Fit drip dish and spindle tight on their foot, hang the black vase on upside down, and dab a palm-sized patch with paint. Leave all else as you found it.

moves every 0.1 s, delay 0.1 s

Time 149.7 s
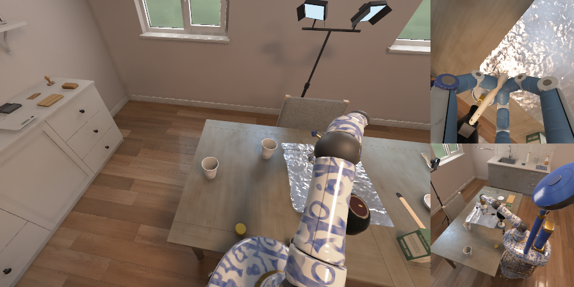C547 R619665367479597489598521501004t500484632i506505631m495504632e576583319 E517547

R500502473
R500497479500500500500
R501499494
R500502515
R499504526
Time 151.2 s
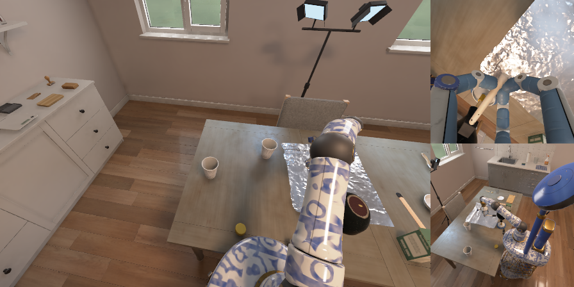C547 R617671365480597486598521502004t500484632i506505631m495504632e574585320 E517547

R499504482
R501498472
R501497479500499500500
R500499495
R499502514
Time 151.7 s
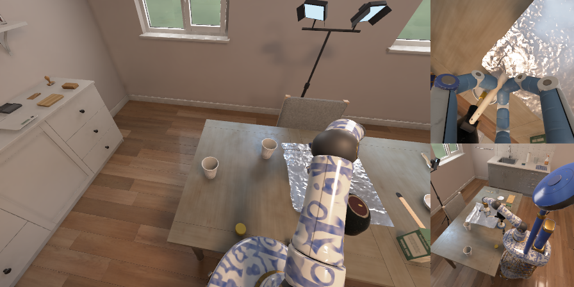C547 R617671357480597487598521504004t500484632i506505631m495504632e572578318 E517547

R498503526
R498503520
hold
hold
R501499500
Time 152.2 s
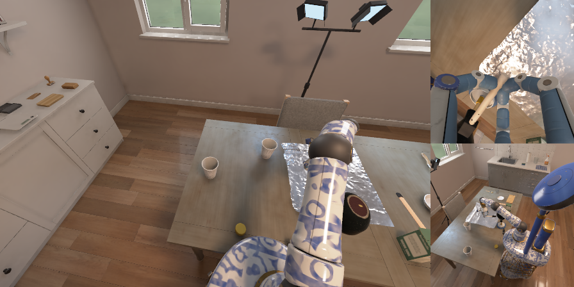C547 R617672365480597486598521504004t500484632i506505631m495504632e574584320 E517547

hold
hold
hold
hold
R499499504
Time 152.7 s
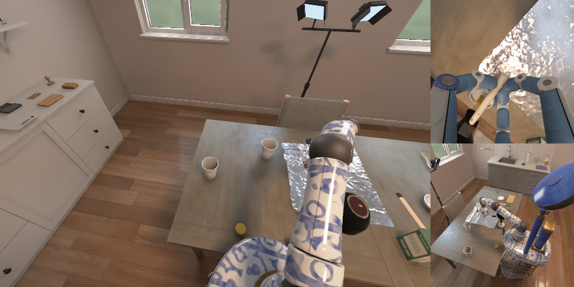C547 R617672365480597486598521504004t500484632i506505631m495504632e574584320 E517547

R497497509502499501500
R492491517505497504500
R486484524510494507500
R479476532516490510500
R473470538522487513500
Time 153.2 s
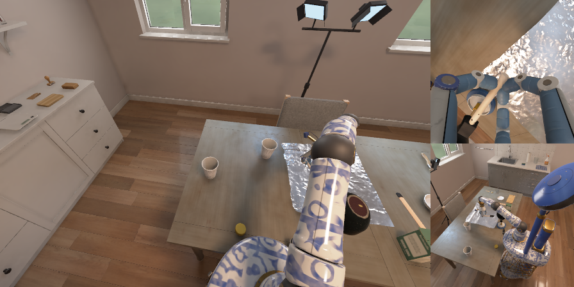C547 R611666376472596498594528517004t500484632i506505631m495504632e576583319 E517547

R471469540527485515500e508490492
R470469541531485515500
R469472541533487514500
R468473541535488513500
R468476542536491511500
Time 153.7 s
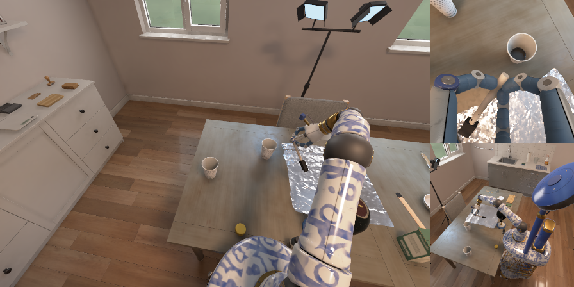C547 R595652397448579532579530553004t500484632i506505631m495504632e579580316 E517547

R467478544537494510500
R466480545536497508500
R466484544533499507500
R471491537526501505500
R478497529518502503500
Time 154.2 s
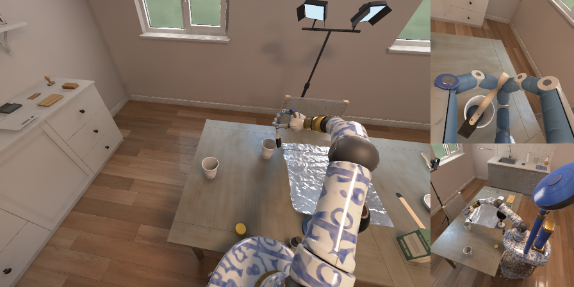C547 R577640421435540565571501571004t500484632i506505631m495504632e583582315 E517547

R486501517511502502500
R493504508e497507505
R498503503
R499501501501500500500
hold
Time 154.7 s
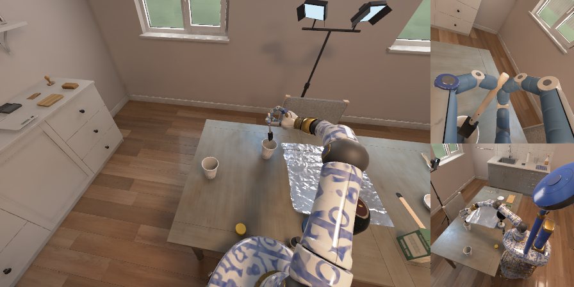C547 R572640428435530570572493569004t500484632i506505631m495504632e583587317 E517547

hold
hold
hold
hold
hold
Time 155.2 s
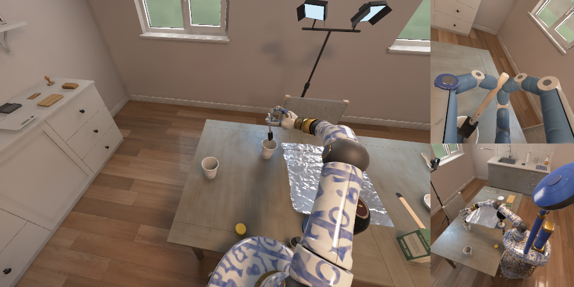C547 R572640428435529571572492569004t500484632i506505631m495504632e583587317 E517547

hold
hold
hold
R500504500
R500509499
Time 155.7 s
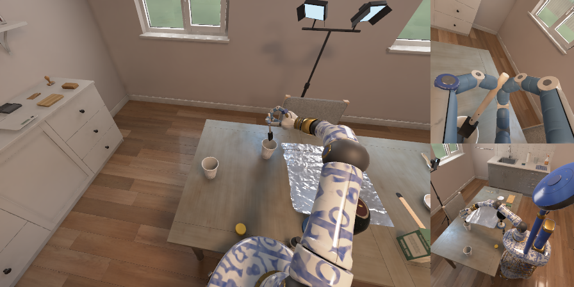C547 R572641428435529571572492569004t500484632i506505631m495504632e583587317 E517547

R501517499
R501525499
R501533499
R502538498501500500500
R502540497
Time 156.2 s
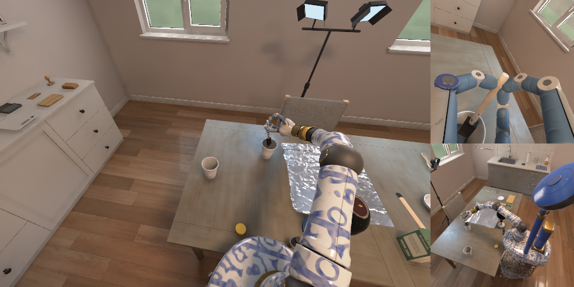C547 R573654428435529570572492569004t500484632i506505631m495504632e584593319 E517547

R502538497
R502532498
R502525499
R501518499
R501512499
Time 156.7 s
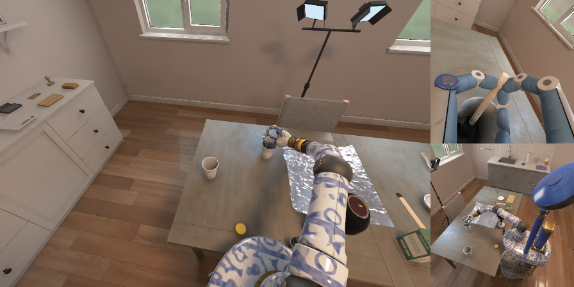C547 R573672427435529570572492569004t500484632i506505631m495504632e587608321 E517547

R500507499
hold
R500496500
R500490500
R499482501
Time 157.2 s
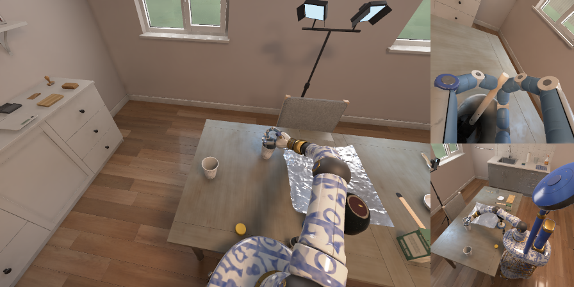C547 R574672427435529571572492569004t500484632i506505631m495504632e587608320 E517547

R498473501
R498463502
R498457501e492467496
R499454498498500499500
R501454494496500499500
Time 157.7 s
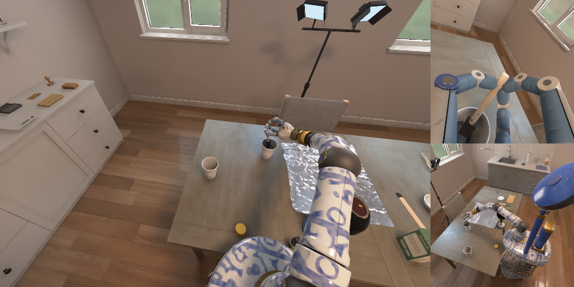C547 R573652427436530571572492569004t500484632i506505631m495504632e584592318 E517547

R507462482492502497500
R513472470487503495500
R519482457480505493500
R523490448474506491500
R525493443471507490500
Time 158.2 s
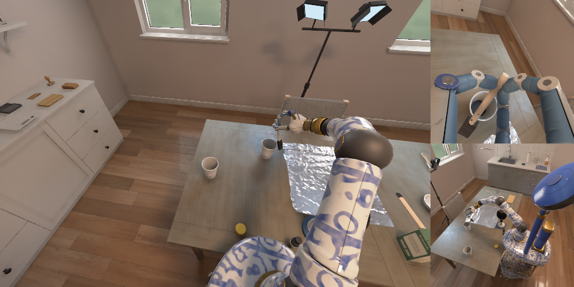C547 R581639409446555563577504563004t500484632i506505631m495504632e578566307 E517547

R526493443469507489500
R527493443468508489500
R527494443469508489500
R525496446472506490500
R524497449477505492500
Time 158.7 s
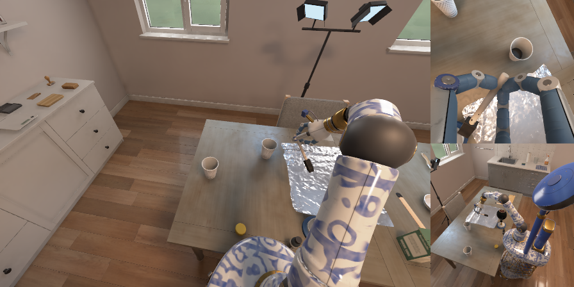C547 R595636377466589531588518545004t500484632i506505631m495504632e567553299 E517547

R520500458483504495500
R515502467489502497500
R509503479
R505503487
R506506482e498497496
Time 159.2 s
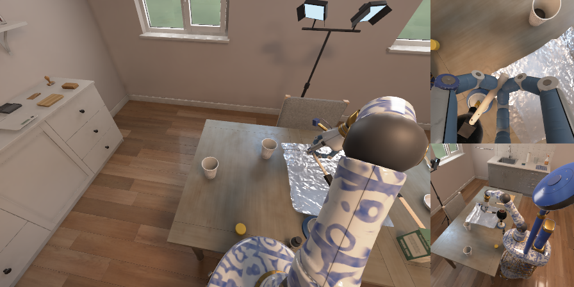C547 R602636362471594518590521538004t500484632i506505631m495504632e566550296 E517547

R509508474499500499500
R507505481
R502501495
R496497513
R491495525499499500500
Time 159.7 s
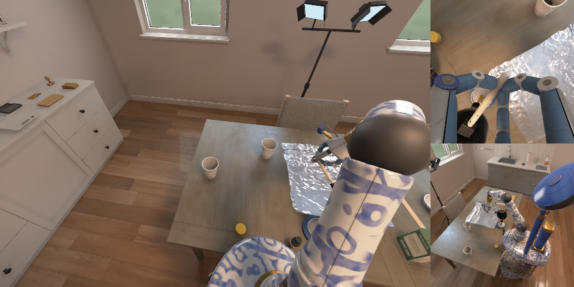C547 R604638355472594517590520538004t500484632i506505631m495504632e566548294 E517547

R491505522497499499500
R494516510495499498500
R502516491496500499500
R508510477
R507504480
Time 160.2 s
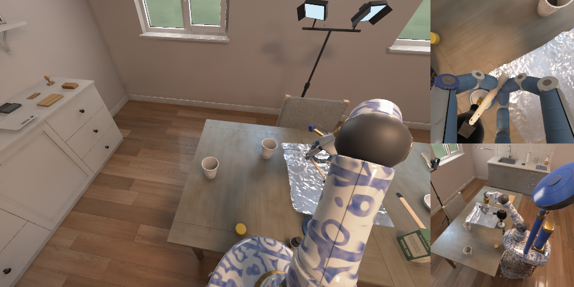C547 R603643357473596511590521537003t500484632i506505631m495504632e566552298 E517547

R502501494
R496497514
R491496525499499499500
R490509521495499498500
R494522509491499496500
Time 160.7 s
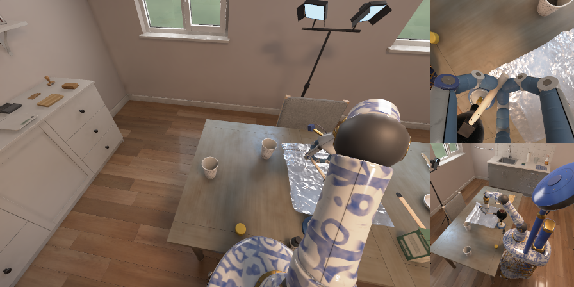C547 R601644363474596508590521537003t500484632i506505631m495504632e565555302 E517547

R503520490
R509509476498500499500
R508501479
R501500495
R494499514
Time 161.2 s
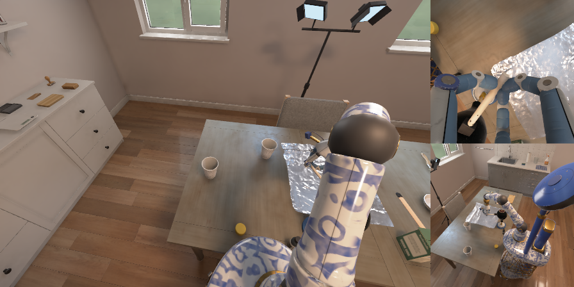C547 R603650356477597502591521536003t500484632i506505631m495504632e565555303 E517547

R490499525
R492508519497499499500
R496518506494499497500
R504515488495500498500
R509506475
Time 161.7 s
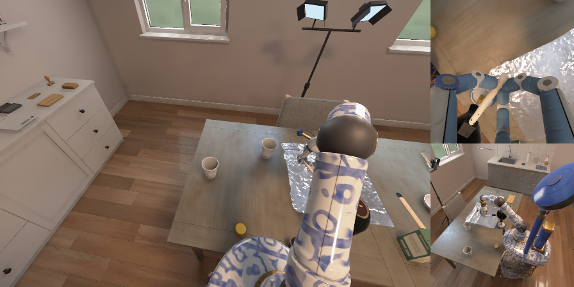C547 R600654363479598496591521536003t500484632i506505631m495504632e564561308 E517547

R508500480
R502499494
R495499514
R490501525
R491511519497499498500
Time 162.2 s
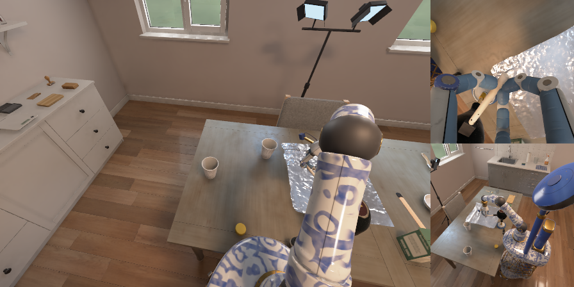C547 R601655360479598495591521536003t500484632i506505631m495504632e564560307 E517547

R495519507494499497500
R498514501495499498500
hold
hold
hold
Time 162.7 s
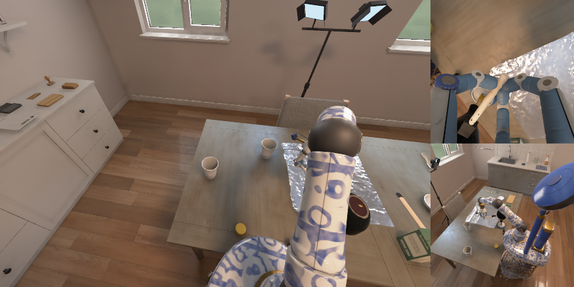C547 R599660364482598489591521535003t500484632i506505631m495504632e563566313 E517547

R500500500
hold
R504500491
R509499477
R509498476
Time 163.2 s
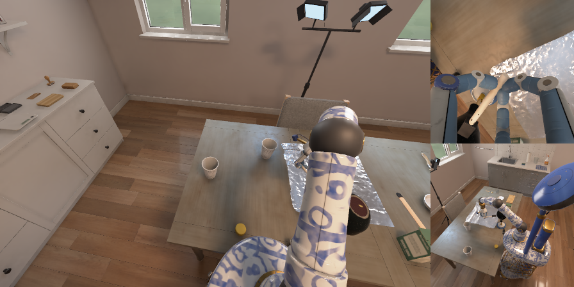C547 R601660359482598489591521536003t500484632i506505631m495504632e564563311 E517547

hold
R498500507e497505505
R491501522
R490509522497500499500
R494520509493499497500
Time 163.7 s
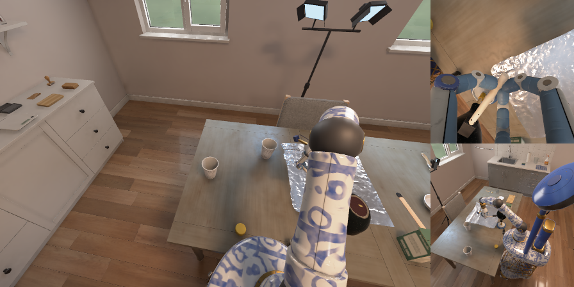C547 R600660362482598488591521535003t500484632i506505631m495504632e563565312 E517547

R502519492493499497500
R509507477
R509498476
R504497488
R497501507
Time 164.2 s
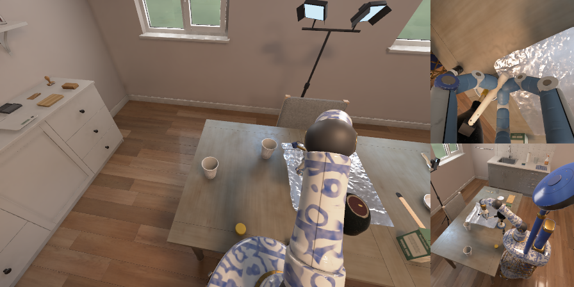C547 R602666355485597481591521535003t500484632i506505631m495504632e562567314 E517547

R491503522
R491506521
R494510508500499500500
R502508490
R509501476501499500500
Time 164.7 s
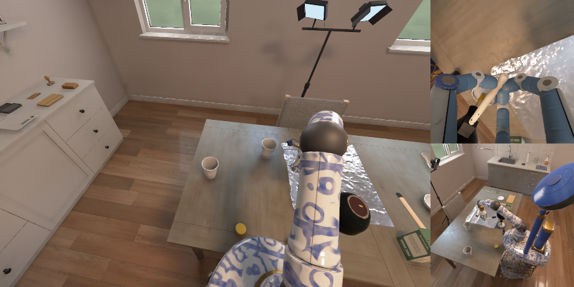C547 R599669361485597480591521535003t500484632i506505631m495504632e562572317 E517547

R510497477
R505498488
R498500506
R490502522
R489506521
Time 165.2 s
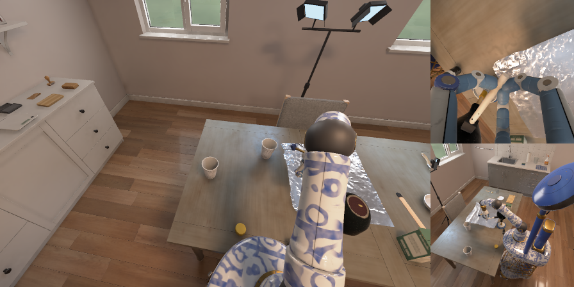C547 R600669359485597481591521536003t500484632i506505631m495504632e562570316 E517547

R494510507500499500500
R502508489
R509501475500499500500
R510497477
R505498488
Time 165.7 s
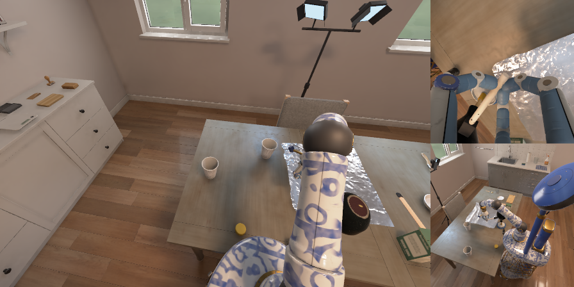C547 R601671354485597481590521537003t500484632i506505631m495504632e562569316 E517547

R497501506
R490503522
R489503525
R493500516501500500500
R494494515504499502500
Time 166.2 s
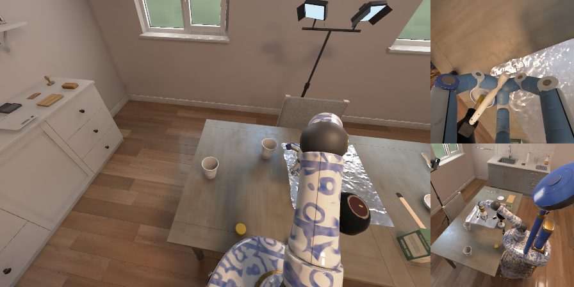C547 R598672360486597480590521537003t500484632i506505631m495504632e562571317 E517547

R491488521507499503500
R488480531513498506500
R485473538519497509500e505487490
R484468542525496511500
R483468545529495512500
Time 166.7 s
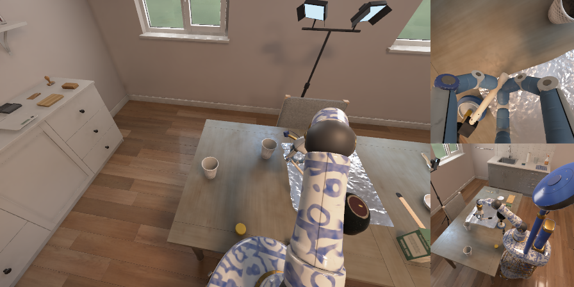C547 R592663377476597502587521546003t500484632i506505631m495504632e563569315 E517547

R483469545531495514500
R483471546533495515500
R483473548534495515500
R482476549535495515500
R482479549534495515500
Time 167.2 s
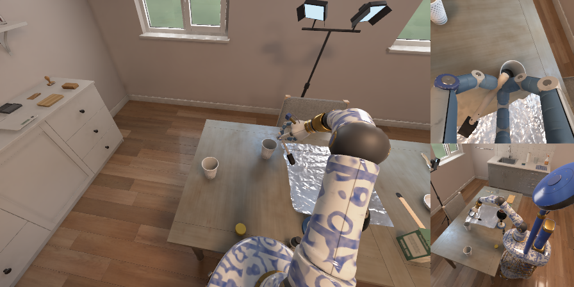C547 R580646406449568552576507564003t500484632i506505631m495504632e576567309 E517547

R483482550532496515500
R486488544526497512500
R489494535520498509500
R492499523514499506500
R496503512508500504500
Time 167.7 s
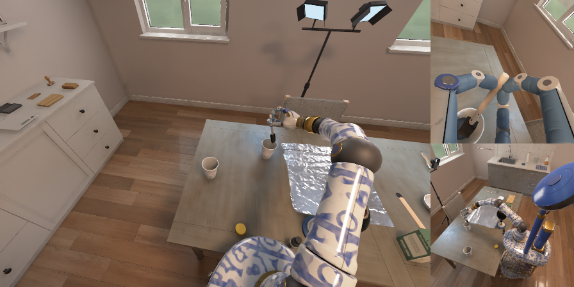C547 R573640426436534569572494569003t500484632i506505631m495504632e585582314 E517547

R499503505
hold
R500501500
hold
hold
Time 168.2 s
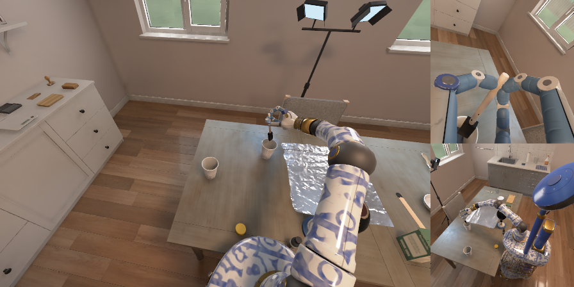C547 R572641428436529571572492569003t500484632i506505631m495504632e586587315 E517547

hold
hold
hold
hold
R500503499
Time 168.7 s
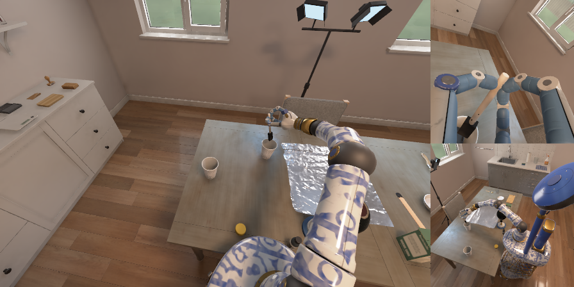C547 R572641428436529571572492569003t500484632i506505631m495504632e586587315 E517547

R500509499
R501518499
R501525499
R501533499e501521507
R502539499
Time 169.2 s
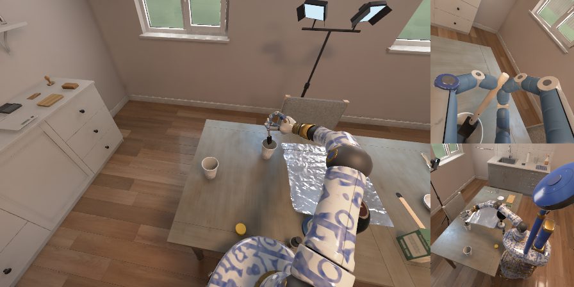C547 R573652428435529571572492569003t500484632i506505631m495504632e587594317 E517547

R502541498
R503538497
R502532498
R502525499
R501517499
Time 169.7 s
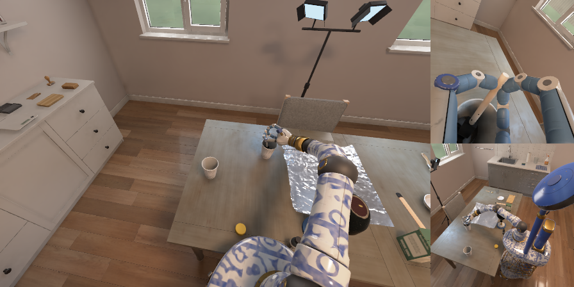C547 R573671427435529570572492569003t500484632i506505631m495504632e589608319 E517547

R501510499
R500505499
R500500500
R500494500
R499487501
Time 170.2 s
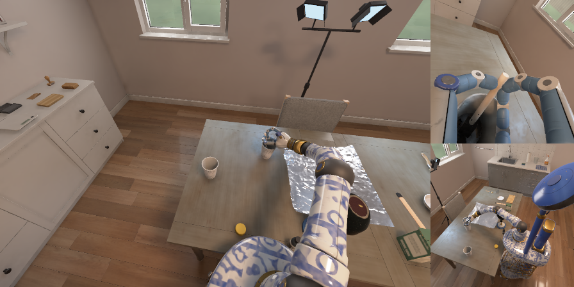C547 R574673426435529570572492569003t500484632i506505631m495504632e589610319 E517547

R499477501
R498468501
R498458502
R497452501
R498451495498499498500
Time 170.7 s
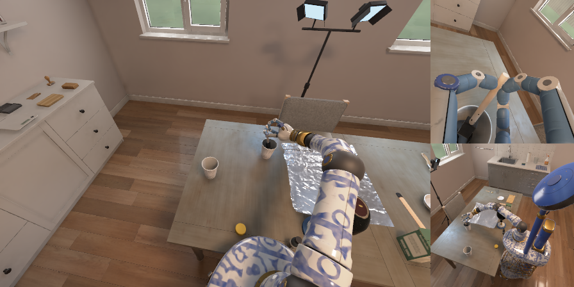C547 R573657427436529571572492569003t500484632i506505631m495504632e588599318 E517547

R500454485496499497500
R502462471491499495500e488447482
R504470457485498492500e482443477
R506478446480498489500e477444473
R508485439476498487500
